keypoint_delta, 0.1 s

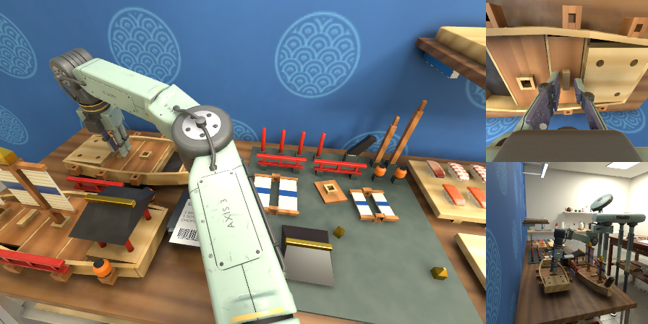R -368 411 555, -4 98 18, -99 -7 15, 25. Base. Head 29 40. Camera 499, 0 65 76, 100 0 0

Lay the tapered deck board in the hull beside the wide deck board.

R512478489505500499495500501 B500500500 E500500
